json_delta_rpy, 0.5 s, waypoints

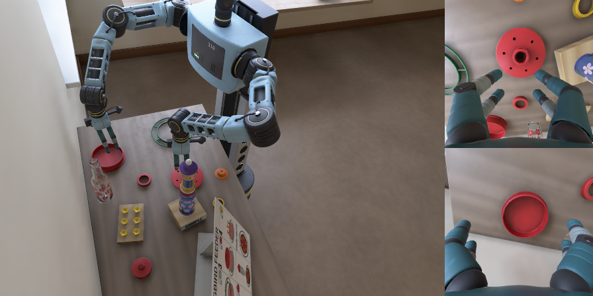R 547 -85 121, -2 0 -100, 8 100 0, 112, tips 19 -79 123, 19 79 123, -19 79 123, -19 -79 123. L 367 186 119, -1 0 -100, 51 86 0, 50, tips 19 33 131, 19 -33 131, -19 -33 131, -19 33 131. Base. Camera 821 824 1162, -46 -44 -77, -77 63 10

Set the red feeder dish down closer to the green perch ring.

{"right": {"position": {"x": 9.4, "y": 8.3, "z": -36.6}, "rotation": {"roll": 0.2, "pitch": -0.8, "yaw": -0.1}, "thumb": {"thumb_x": 0.0, "thumb_y": -0.3, "thumb_z": -0.7}, "index": {"index_x": 0.0, "index_y": -0.3, "index_z": -0.3}, "middle": {"middle_x": 0.0, "middle_y": -0.3, "middle_z": -0.3}, "ring": {"ring_x": 0.0, "ring_y": 0.8, "ring_z": -0.3}}, "left": {"position": {"x": -6.6, "y": 4.4, "z": -35.1}, "rotation": {"roll": -0.2, "pitch": -0.4, "yaw": 12.9}, "thumb": {"thumb_x": 0.0, "thumb_y": 0.2, "thumb_z": 0.0}, "index": {"index_x": 0.0, "index_y": 0.1, "index_z": 0.1}, "middle": {"middle_x": 0.0, "middle_y": -0.7, "middle_z": -0.4}, "ring": {"ring_x": 0.0, "ring_y": -0.1, "ring_z": 0.1}}, "base": {"forward": -0.1, "left": 0.0, "turn_left": 0.0}}
